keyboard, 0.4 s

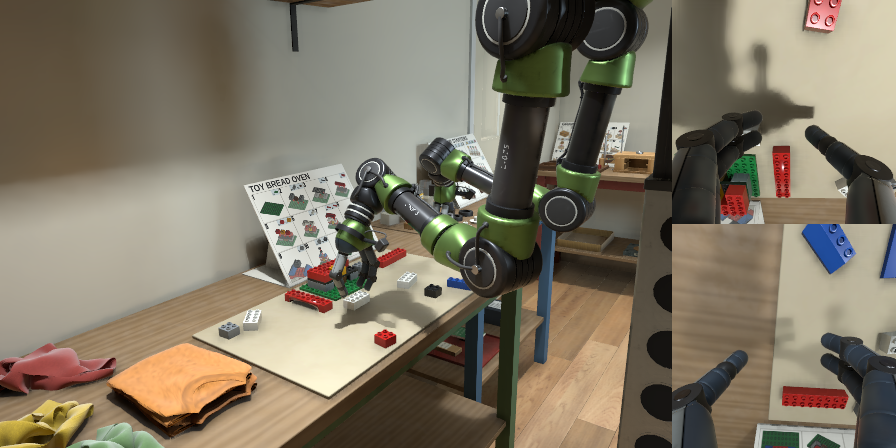R 291 416 1420, 0 100 -1, -48 -1 -88, 74, tips 0 -46 146, 12 45 147, -12 45 147. L 21 424 1054, -3 100 6, -73 2 -69, 43, tips 0 30 145, 12 -30 147, -12 -30 147. Base. Camera 1317, -1 26 97, 100 4 0

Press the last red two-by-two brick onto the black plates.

L> d40 f17 s74 k2 e2 l2 x1
